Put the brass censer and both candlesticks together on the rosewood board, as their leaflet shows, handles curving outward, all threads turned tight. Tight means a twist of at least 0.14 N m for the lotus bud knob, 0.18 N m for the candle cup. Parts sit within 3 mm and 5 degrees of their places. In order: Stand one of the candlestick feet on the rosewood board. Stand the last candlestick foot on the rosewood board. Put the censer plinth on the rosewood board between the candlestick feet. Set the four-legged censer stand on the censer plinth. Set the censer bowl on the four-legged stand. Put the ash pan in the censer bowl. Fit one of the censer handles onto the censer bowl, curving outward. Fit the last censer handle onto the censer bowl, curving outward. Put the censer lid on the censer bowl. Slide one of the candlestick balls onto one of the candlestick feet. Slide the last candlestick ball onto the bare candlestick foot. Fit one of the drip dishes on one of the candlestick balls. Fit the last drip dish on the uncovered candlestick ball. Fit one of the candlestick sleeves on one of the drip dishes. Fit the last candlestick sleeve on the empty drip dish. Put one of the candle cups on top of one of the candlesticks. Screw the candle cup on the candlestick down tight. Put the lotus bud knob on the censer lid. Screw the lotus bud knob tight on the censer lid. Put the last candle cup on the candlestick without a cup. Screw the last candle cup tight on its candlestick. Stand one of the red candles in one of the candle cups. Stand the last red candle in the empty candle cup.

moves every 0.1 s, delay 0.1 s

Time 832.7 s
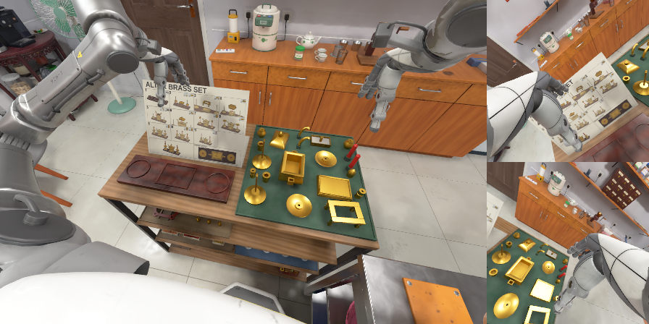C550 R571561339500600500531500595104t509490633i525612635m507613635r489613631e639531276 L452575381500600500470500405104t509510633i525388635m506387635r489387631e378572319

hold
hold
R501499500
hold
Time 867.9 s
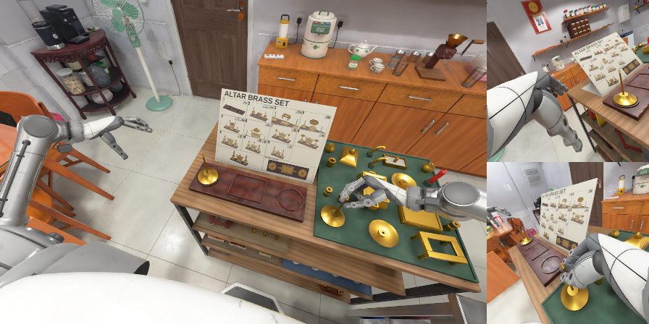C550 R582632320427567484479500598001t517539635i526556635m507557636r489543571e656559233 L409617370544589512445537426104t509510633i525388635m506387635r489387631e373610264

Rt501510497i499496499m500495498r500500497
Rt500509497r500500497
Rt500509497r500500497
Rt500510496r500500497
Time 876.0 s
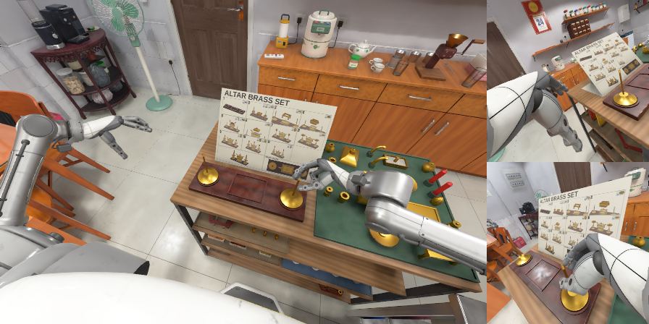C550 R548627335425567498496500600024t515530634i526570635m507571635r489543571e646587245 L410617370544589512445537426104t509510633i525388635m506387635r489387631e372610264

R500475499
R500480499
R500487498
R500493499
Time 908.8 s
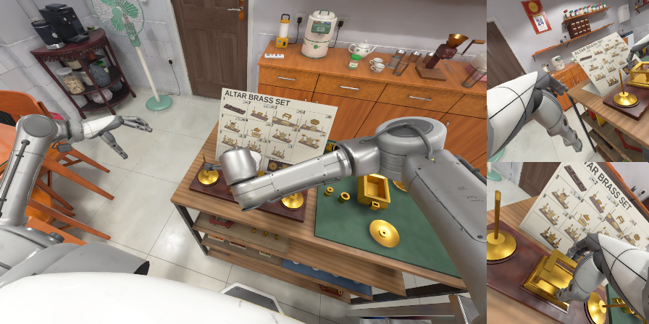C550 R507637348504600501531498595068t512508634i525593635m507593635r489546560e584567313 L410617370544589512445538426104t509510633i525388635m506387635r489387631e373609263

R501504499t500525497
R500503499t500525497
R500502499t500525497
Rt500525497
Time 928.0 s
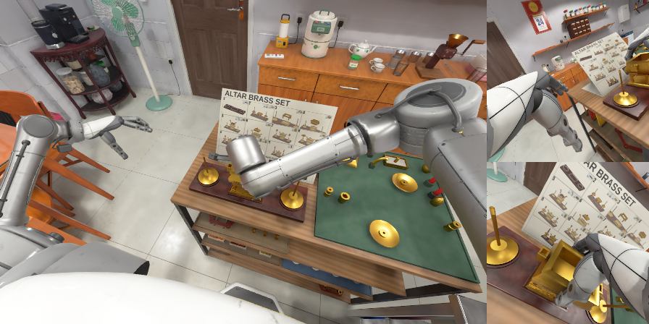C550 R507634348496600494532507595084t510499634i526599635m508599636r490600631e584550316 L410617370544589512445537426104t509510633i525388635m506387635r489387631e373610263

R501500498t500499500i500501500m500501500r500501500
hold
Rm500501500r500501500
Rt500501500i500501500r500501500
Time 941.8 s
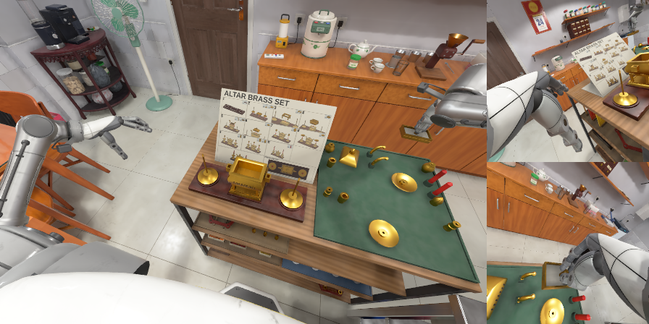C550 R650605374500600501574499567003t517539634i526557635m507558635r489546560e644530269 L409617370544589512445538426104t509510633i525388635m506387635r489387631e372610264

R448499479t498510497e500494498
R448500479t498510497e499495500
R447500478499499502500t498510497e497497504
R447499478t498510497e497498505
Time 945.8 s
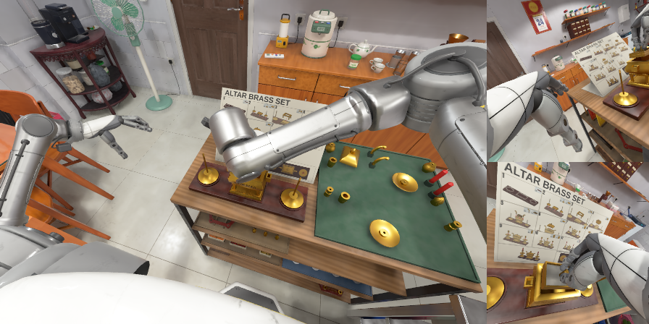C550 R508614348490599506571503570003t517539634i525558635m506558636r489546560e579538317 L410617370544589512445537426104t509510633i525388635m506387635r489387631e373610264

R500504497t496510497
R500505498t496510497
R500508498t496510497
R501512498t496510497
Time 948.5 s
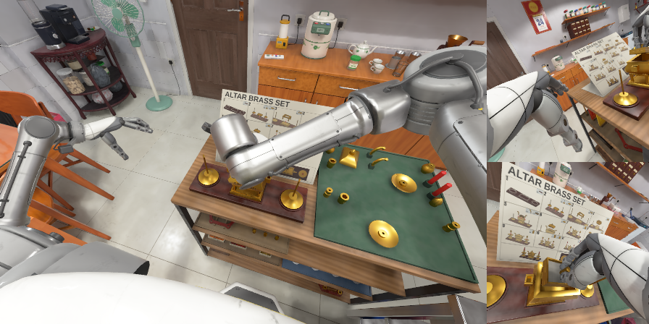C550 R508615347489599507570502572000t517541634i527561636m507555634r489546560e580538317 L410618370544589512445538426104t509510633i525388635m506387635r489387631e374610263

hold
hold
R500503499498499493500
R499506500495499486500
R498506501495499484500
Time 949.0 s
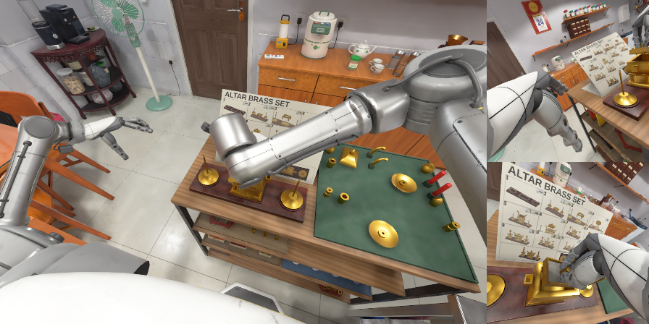C550 R508616347493600506569500572000t517541634i527561636m507555634r489546560e577538317 L410618370544589512445537426104t509510633i525388635m506387635r489387631e373610263

R498506500496499485500
R500504499497500490500
R501501499498500495500
hold
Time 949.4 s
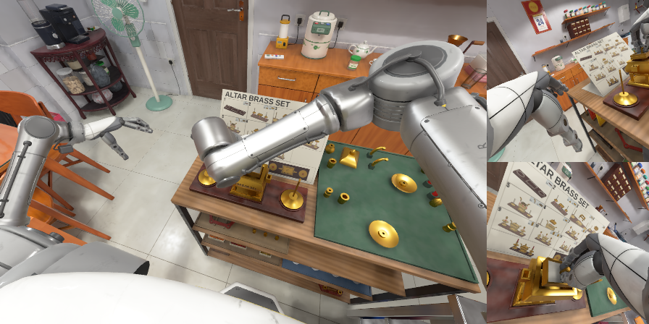C550 R509619347513599499568492573000t517541634i527560636m507555634r489546560e567538318 L410618370544589512445537426104t509510633i525388635m506387635r489387631e374610263

hold
hold
hold
R500502498500501499500e492497500
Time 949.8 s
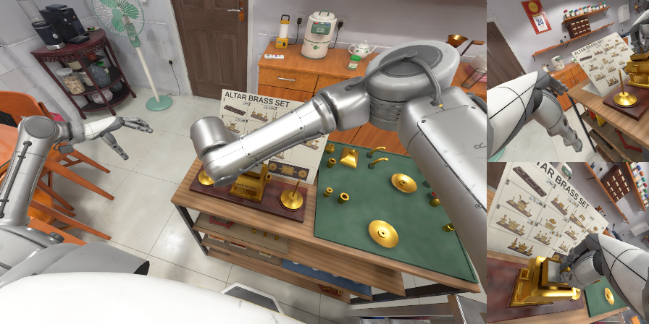C550 R508619347515599498568491573000t517541634i527561636m506555634r489546560e565538318 L410618370544589512445537426104t509510633i525388635m506387635r489387631e373610263

R500504498500501498500e487492499
R500504498500501498500e488492499
R501505499t501511497e492497500
R502509499e494501500
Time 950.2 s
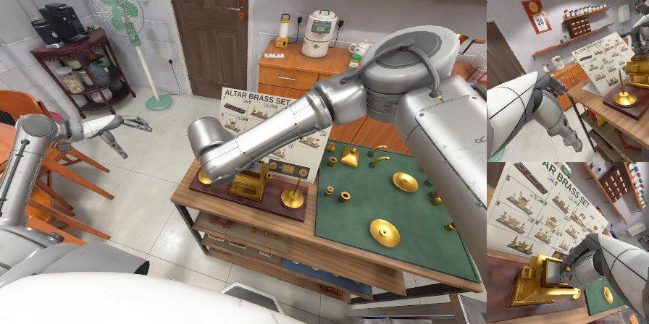C550 R508619347517598498568490572000t517541634i527560636m506554634r489546560e562534318 L410617370544589512445538426104t509510633i525388635m506387635r489387631e373610264

R502515499
R502517499
R501515499
R501514498t501512496m500503503
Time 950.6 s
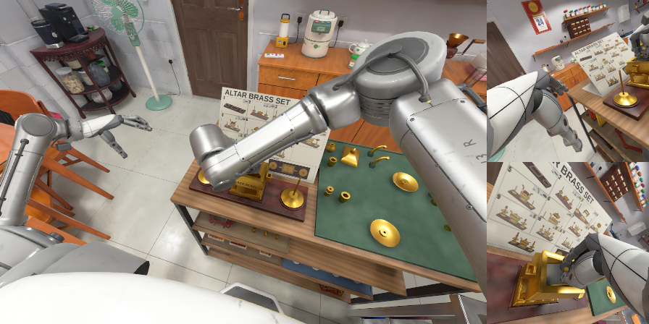C550 R508624348518598498568489572000t517540634i526559636m506551631r489546560e560536319 L410616370544589512445538426104t509510633i525388635m506387635r489387631e373609264

R501515498t501510496m500501502
R501516499t501510496
R502517499
hold
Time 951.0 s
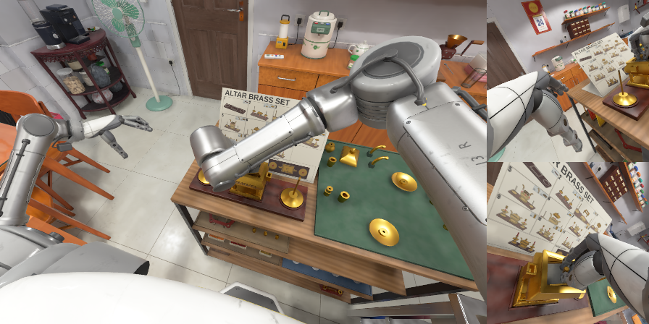C549 R508625349518598499568489572000t517540634i526559635m506550630r489546560e560537320 L410616371544589512445538426104t509510633i525388635m506387635r489387631e373610266

R501517498
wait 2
R501511498
R501505498
R501498498
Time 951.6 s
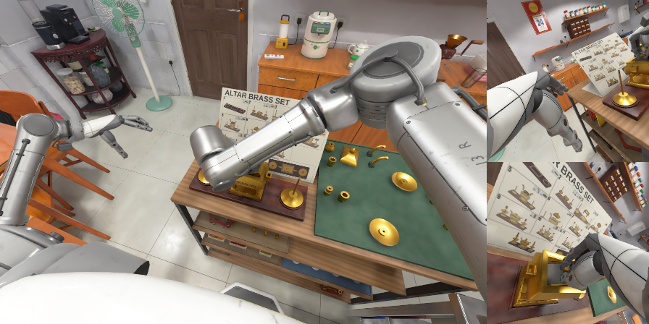C549 R508625349517598499568489572000t517540633i526559635m506550630r489546560e560537320 L410616371544589512445538426104t509510633i525388635m506387635r489387631e373610266

R501492498
R501486498
R501483497
R501484498t501510497m500501500
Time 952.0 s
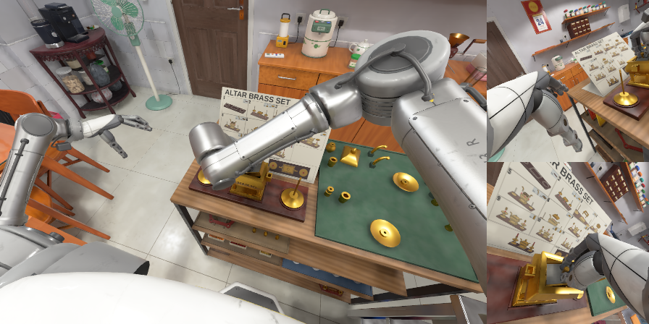C550 R508622347517598498568490572000t517540633i527560636m506551632r489546560e561534318 L410616370544589512445537426104t509510633i525388635m506387635r489387631e373609264

R500486498e499489499
R500490499
R501495499
R501498499
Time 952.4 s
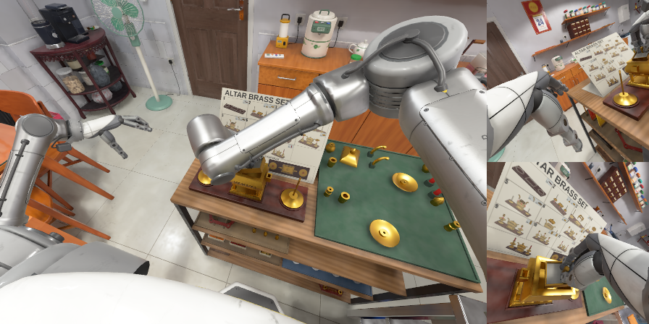C550 R508617347517599498568490572000t517541633i527560636m506551632r489546560e561531318 L410617370544589512445538426104t509510633i525388635m506387635r489387631e373610264

hold
Rt501509497m500499500
hold
hold
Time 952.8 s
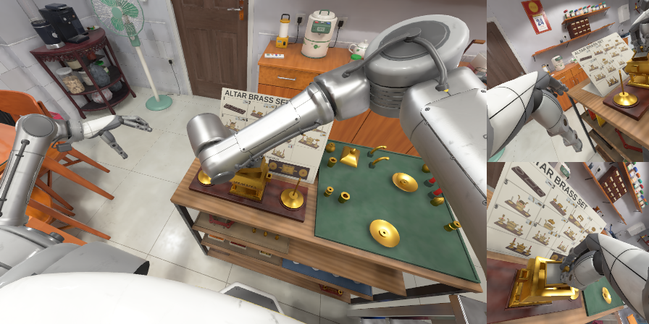C550 R508617347517599498568490572000t517541633i527560636m506551632r489546560e562531318 L410617370544589512445537426104t509510633i525388635m506387635r489387631e373610264

R502500498501501505500
R503501497502503510500
R504502497502503510500
R503502497502502508500
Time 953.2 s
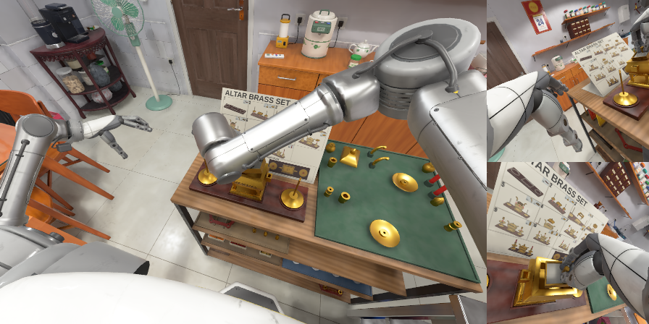C550 R509617347508600499571494570000t517541633i527560636m506551632r489546560e566531318 L410617370544589512445538426104t509510633i525388635m506387635r489387631e373610264

R501501498502502506500
R501500498501501504500
hold
hold
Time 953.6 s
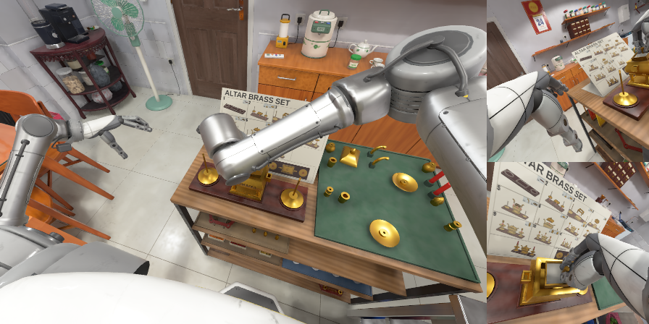C550 R509618347501600501572498569000t517541633i527560636m506551632r489546560e571533317 L410617370544589512445538426104t509510633i525388635m506387635r489387631e373610264

hold
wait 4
R501501498500501499500
R502503498500502499500
R501504499500502499500
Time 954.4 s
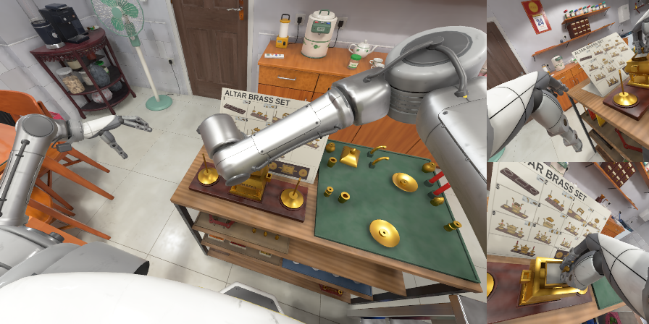C550 R509619347502600501573498568000t517541633i527560636m506551632r489546560e570533318 L410617370544589512445537426104t509510633i525388635m506387635r489387631e373610264

R501504499t501508498m500499499
R501505499
R501506499
R501511498
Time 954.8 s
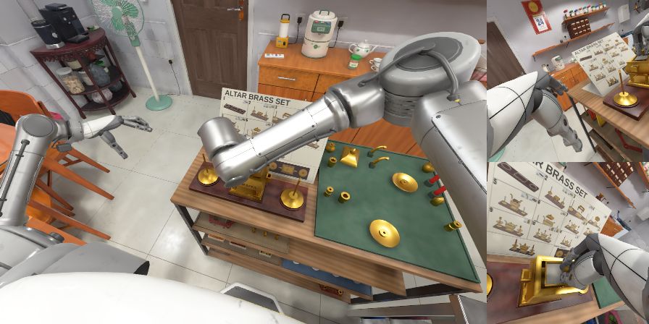C550 R509621347502600501574498567000t517540634i527560636m506550631r489546560e570535318 L410617370544589512445537426104t509510633i525388635m506387635r489387631e373610264

R501515498
R501515499
R501513498t501510497m500502503
R501515498t501511497i498493498m501505505e496507501
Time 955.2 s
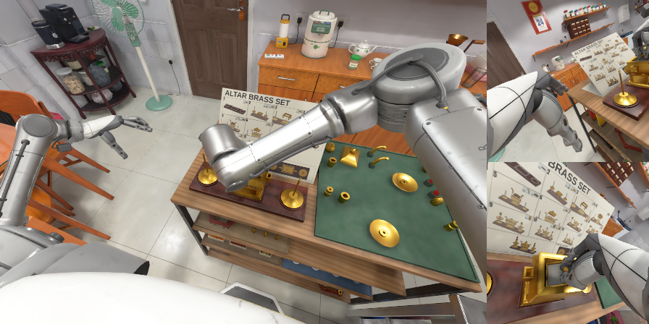C550 R509625347503600502574497567000t517540634i526558635m506547628r489546560e569539319 L410617370544589512445538426104t509510633i525388635m506387635r489387631e373610264

R501517498t501511497
R502518498t501511497m501506505
R502519498t501511497
Rt501511497
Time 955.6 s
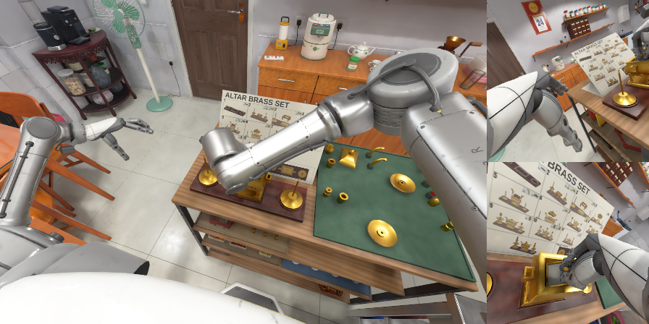C549 R509627349502600503574496567000t517540634i527558635m506546628r489546560e568540320 L410619371544589512445538426104t509510633i525388635m506387635r489387631e374611265

Rt501511497
Rt501511497i498493498m501505505
Rt501511497
Rt501511497
Rt501512497
R502518498t501512496
R502513498
R502506498
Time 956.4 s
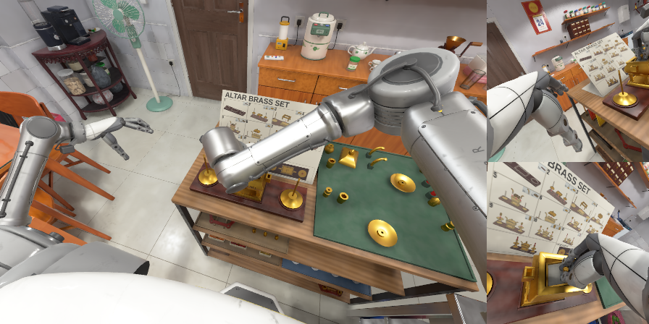C549 R509627348502600502574497567000t517540634i527557636m506546629r489546560e568540320 L410618371544589512445538426104t509510633i525388635m506387635r489387631e374610265

R502500498
R502493498
R501487498
R501483498
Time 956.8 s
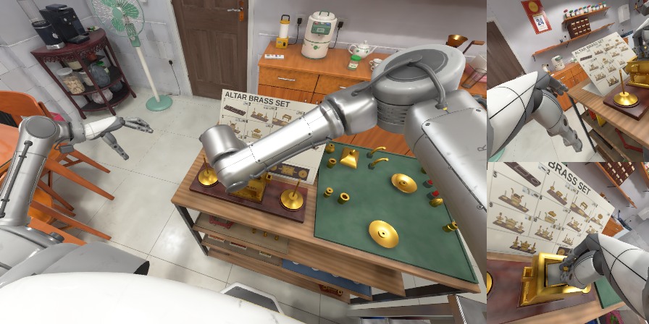C550 R509625347502600501574498567000t517541634i527559636m506547630r489546560e569539318 L410618370544589512445537426104t509510633i525388635m506387635r489387631e374610263

R501482498
R501482498
R500484499
R500486499
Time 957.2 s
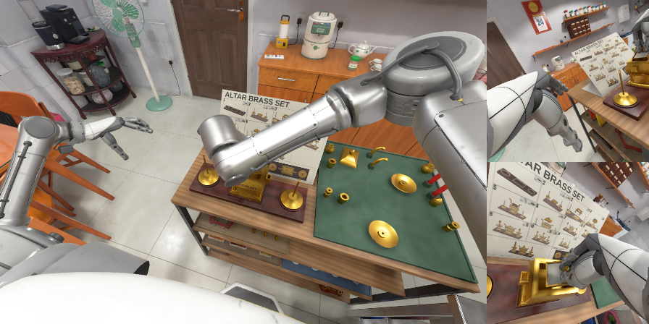C550 R509618347502600501574498567000t517542634i528559637m506548631r489546560e570535318 L410618370544589512445537426104t509510633i525388635m506387635r489387631e374610263

R501490498e498491499
R501494498
R500497498
R500498499
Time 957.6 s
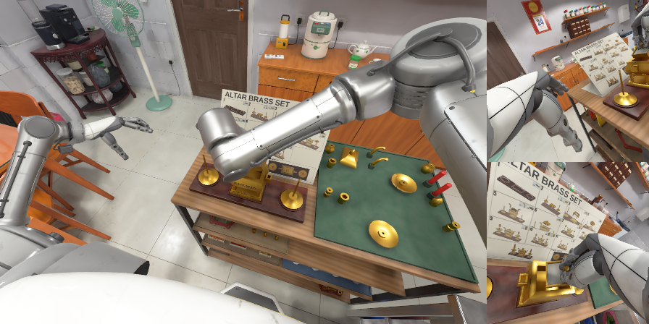C550 R509615347502600501574498567000t517542634i528559637m506548631r489546560e570531317 L410618370544589512445538426104t509510633i525388635m506387635r489387631e374610263

hold
hold
hold
R505490498
R511481498500500501500
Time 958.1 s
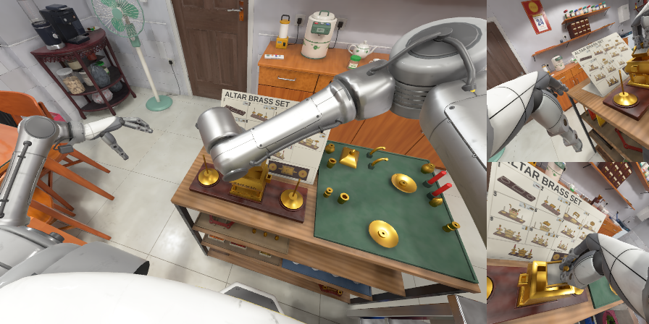C550 R509614347502600501574498567000t517542634i528559637m506548631r489546560e570531317 L410618370544589512445537426104t509510633i525388635m506387635r489387631e374610263

R528483498501500504500
R545491498501500506500
R555497498501500507500
R558499498502500507500e562499479
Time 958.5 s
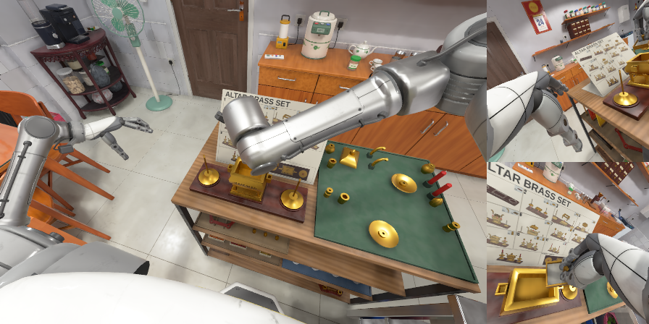C550 R523609346496600502574501567000t517542634i528559637m506548631r489546560e585527314 L410618370544589512445538426104t509510633i525388635m506387635r489387631e374610263

R557500498502500507500e560499474
R556499498501500507500e561500468
R556499498501500507500e560504463
R557499498501500507500e556504459
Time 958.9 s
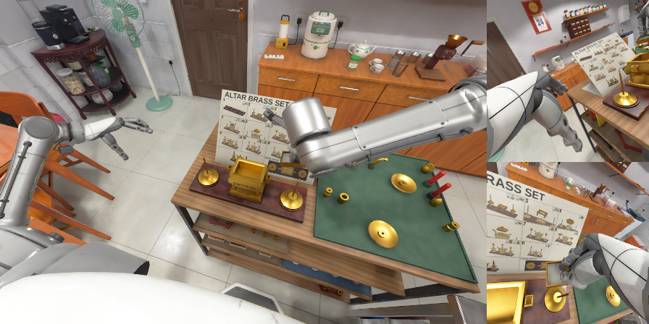C550 R549609346484599505573509568000t517542634i528559637m506548631r489546560e617528299 L410618370544589512445538426104t509510633i525388635m506387635r489387631e373610263

R558500498501501507500e553504455
R557500498502501507500e548503452
R556499498502500507500e542501450
R556499498502500507500e537501449
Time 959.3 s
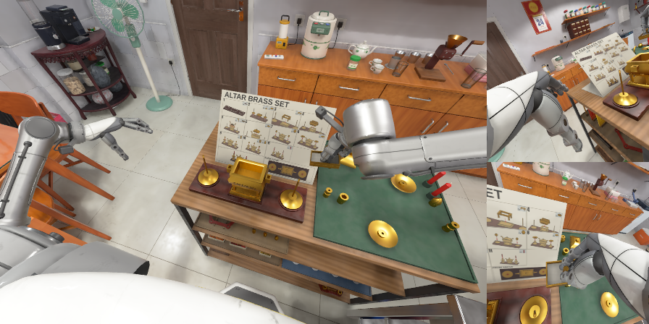C550 R569609346475597506572514568000t517542634i528559637m506548631r489546560e633529284 L410618370544589512445538426104t509510633i525388635m506387635r489387631e373610263

R557500498502500508500e531499449
R557500498502500508500
R557500498502500507500
R557500498502500507500
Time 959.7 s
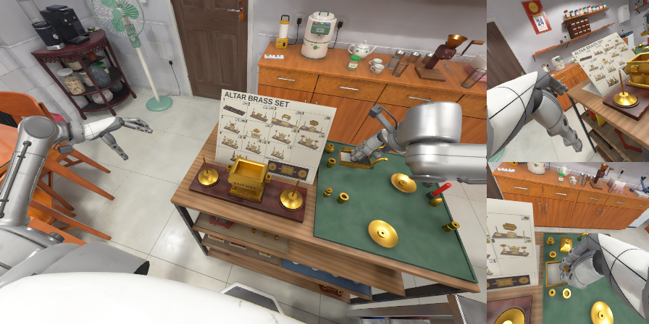C550 R592609346464593508570521568000t517542634i528559637m506548631r489546560e647528262 L409618370544589512445538426104t509510633i525388635m506387635r489387631e373610264

R554506498502500507500
R550513499502500506500e508504476
R538521499501501505500e505506487
R526528499501501503500e503514497
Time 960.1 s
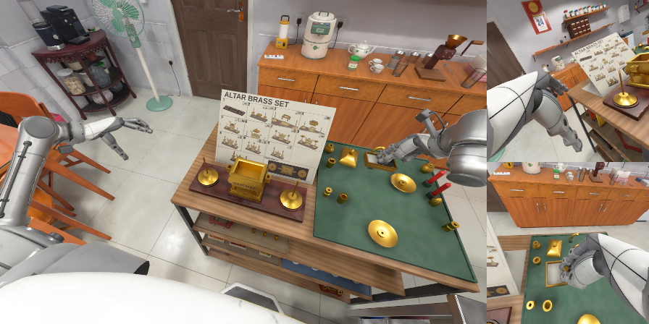C550 R615615346455588510567527569000t517542634i528560637m506548631r489546560e653530246 L409618370544589512445538426104t509510633i525388635m506387635r489387631e373610264

R514534499e502519503
R507536499501500501500
R502537498
R501537498
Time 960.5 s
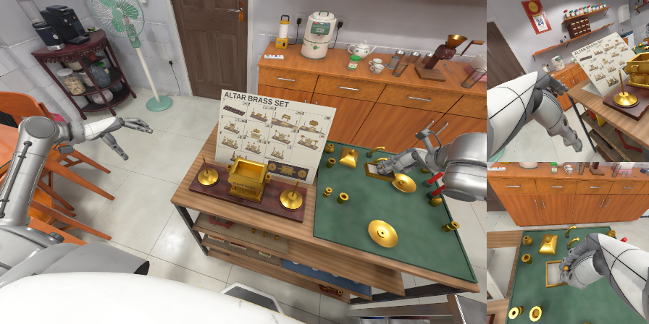C550 R620628346453588511567527569000t517542634i528560637m506548631r489546560e654536246 L409618370544589512445537426104t509510633i525388635m506387635r489387631e373610264

R499537499
R499536499
R499532499
R500527499e497518508
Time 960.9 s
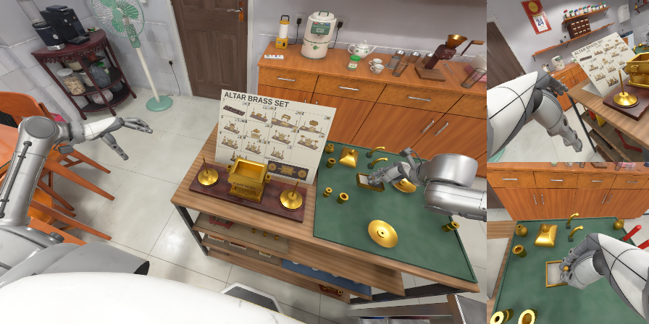C550 R619644346453588511567528569000t517542634i528560637m506548631r489546560e653548249 L409618370544589512445537426104t509510633i525388635m506387635r489387631e373610264

R500521499e497515507
R500517499
R500512499
R500508498
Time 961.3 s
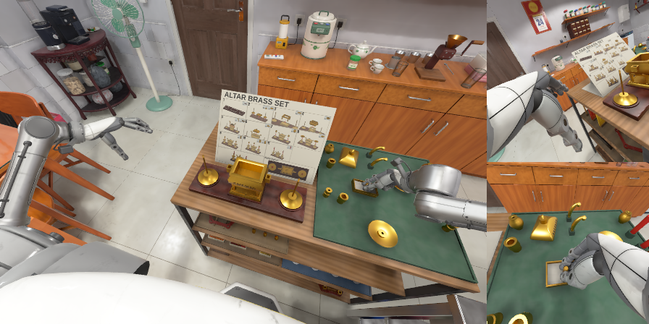C550 R620653346453588511567527569000t517542634i528560637m506548631r489546560e652554251 L409618370544589512445537426104t509510633i525388635m506387635r489387631e373610264

R500505499
R500505499
hold
hold
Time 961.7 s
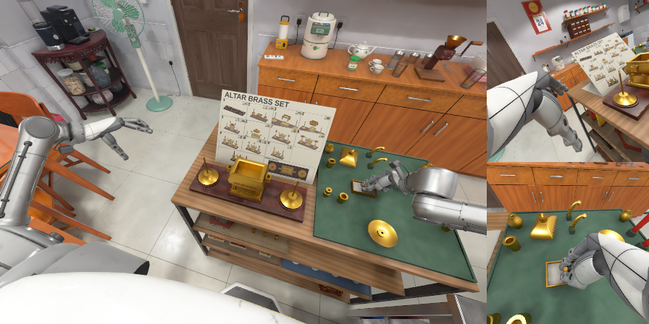C550 R620654346453588512567526569000t517541634i528559636m506547631r489546560e653557252 L410618370544589512445538426104t509510633i525388635m506387635r489387631e373610264

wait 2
R500503498t501511496i497492497m500504502
R500502498t500506498i498497498m501509503r500499502
R500498499t499495499i499506499m501517504r500499506
R500494499t498488500i499513500m501519504r500497510
